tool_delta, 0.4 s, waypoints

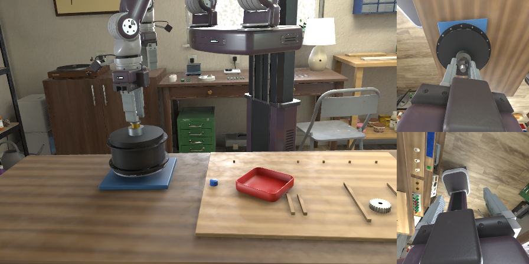R -195 165 1292, 0 100 0, -45 0 89, 94. L -178 237 859, 1 100 1, -31 1 -95, 30. Base. Camera 412, -1 32 95, 100 4 0

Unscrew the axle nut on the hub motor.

R500500500500500500500 L500500500500500495500 B500500500
